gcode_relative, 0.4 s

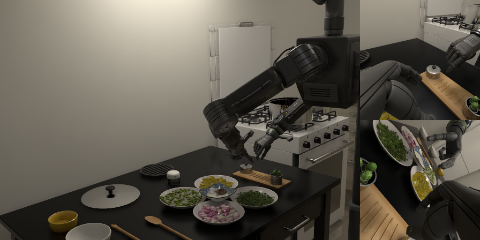R 447 -208 104, 31 13 -94, 11 98 17, 15, tips 12 20 105, 13 58 106, 5 36 62, -9 34 55, -18 33 50. L 417 -29 159, -28 -59 -75, -90 43 0, 72, tips 12 3 105, 20 -81 105, 5 -82 105, -8 -34 55, -18 -33 50. Base. Camera -425 1407 728, 63 -74 -23, -77 -64 -4

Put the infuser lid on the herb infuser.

T1 G91 G1 X57.3 Y-9.6 Z-3.1 A-3.9 B12.6 C-14.6 S15.3
T2 G91 G1 X0.2 Y0.3 Z-0.1 A0.0 B0.0 C0.0 S71.8
